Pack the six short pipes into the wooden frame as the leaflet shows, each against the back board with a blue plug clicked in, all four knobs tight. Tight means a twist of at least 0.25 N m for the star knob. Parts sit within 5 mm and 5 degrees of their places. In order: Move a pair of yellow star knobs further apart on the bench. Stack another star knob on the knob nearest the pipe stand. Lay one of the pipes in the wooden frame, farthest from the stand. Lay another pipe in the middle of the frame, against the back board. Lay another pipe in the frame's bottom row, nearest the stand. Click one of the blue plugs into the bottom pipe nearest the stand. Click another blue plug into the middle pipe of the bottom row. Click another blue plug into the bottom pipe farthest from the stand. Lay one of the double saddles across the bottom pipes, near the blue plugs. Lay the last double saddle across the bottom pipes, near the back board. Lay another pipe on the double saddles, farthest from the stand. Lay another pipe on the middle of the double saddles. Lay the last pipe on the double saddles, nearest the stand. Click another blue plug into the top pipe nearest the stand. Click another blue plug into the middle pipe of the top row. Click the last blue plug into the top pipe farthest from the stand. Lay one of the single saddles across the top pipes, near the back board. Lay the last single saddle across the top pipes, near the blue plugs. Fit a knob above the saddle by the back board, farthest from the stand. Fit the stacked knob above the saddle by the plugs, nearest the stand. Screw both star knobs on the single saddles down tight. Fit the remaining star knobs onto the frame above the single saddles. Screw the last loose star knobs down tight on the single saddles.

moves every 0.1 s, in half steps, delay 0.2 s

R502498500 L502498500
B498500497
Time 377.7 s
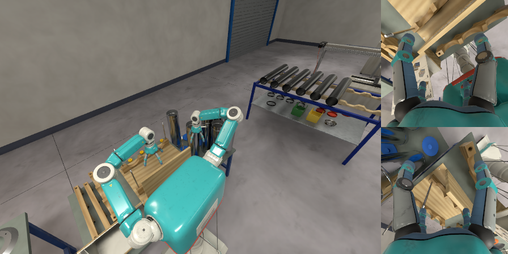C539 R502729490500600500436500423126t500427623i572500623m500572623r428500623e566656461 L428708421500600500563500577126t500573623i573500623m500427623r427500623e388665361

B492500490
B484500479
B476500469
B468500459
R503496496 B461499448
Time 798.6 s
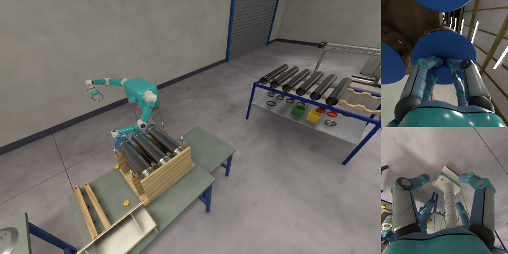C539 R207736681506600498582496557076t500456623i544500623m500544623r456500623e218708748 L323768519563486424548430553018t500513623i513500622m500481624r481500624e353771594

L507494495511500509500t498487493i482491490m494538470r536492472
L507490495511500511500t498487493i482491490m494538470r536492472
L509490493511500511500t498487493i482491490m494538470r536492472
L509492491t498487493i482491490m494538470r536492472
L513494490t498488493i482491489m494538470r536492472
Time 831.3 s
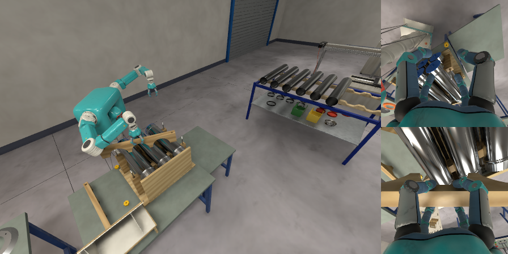C539 R400699456503600502590498456047t500470622i530500622m500531622r469500622e343677425 L396695619500600500554500584066t500540623i539500623m500460623r460500623e355652678

R564492532498466500500i467501482m498465481r535501481e546462545
R564514528496468502500i467501482m498465481r535501481e542466545
R555548521496474502500i467501482m498465481r535501481e533484536
R542572515496480502500i467501482m498465481e521504526
R527572507498486500500i467501482m498465481r535501481
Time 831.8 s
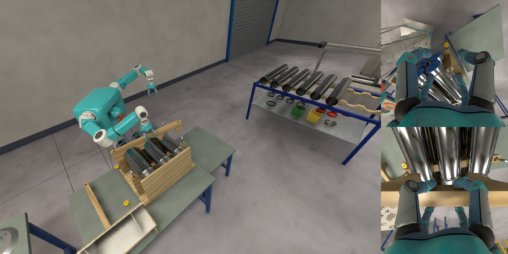C539 R418700464501600501599499487047t500470622i530500622m500531622r469500622e356671437 L396695619500600500554500584066t500540623i539500623m500460623r460500623e355652678

R517558504498492500500i467501482m498465481r535501481
R506528501500498500500i467501482m498465481r535501481
Ri467501482m498465481r535501481
Ri467501482m498465481r535501481
Ri467501482m498465481r535501481
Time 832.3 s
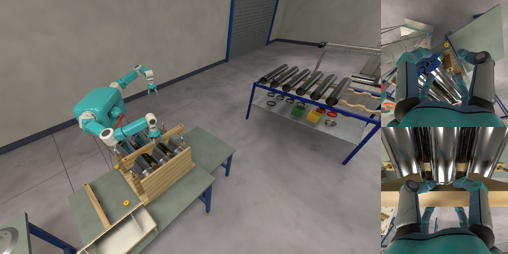C539 R425716466500600500600500496047t500470622i530500622m500531622r469500622e358675440 L396695619500600500554500584066t500540623i539500623m500460623r460500623e355652678

Ri467501482m498465481r535501481
Ri467501482m498465481r535501481
R496494502i467501482m498465481r535501481
R494494503i467501482m498465481r535501481
Ri467501482m497465481r535501481
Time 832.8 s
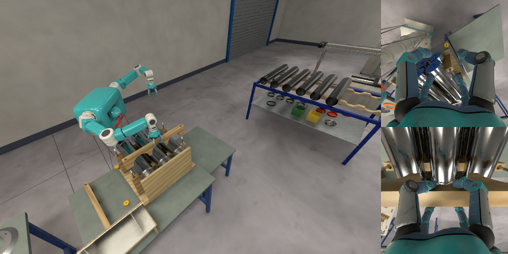C539 R425715466500600500600500496047t500470622i530500622m500531622r469500622e358675440 L396695619500600500554500584066t500540623i539500623m500460623r460500623e355652678

Ri467501482m497465481r535501481
Ri467501482m497465481r535501481
Ri467501482m497465481r535501481
R498504500i467501482m497465481r535501481
R498518500i467501482m497465481r535501481
